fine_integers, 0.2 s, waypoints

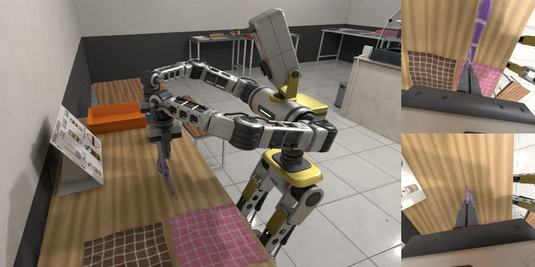R 516 -234 255, 0 0 -100, -100 2 0, 2. L 525 16 255, -1 0 -100, -100 2 1, 2. Base. Camera 673 785 760, -30 -83 -48, -94 34 0
51637,-23369,25528,21942,-22471,-72,194,52503,1629,25524,21899,-22423,-14,193,0,0,0

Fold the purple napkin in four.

54574,-23784,26628,22229,-22176,65,19,54965,1457,26624,22252,-22195,-1,22,2,-3,-2
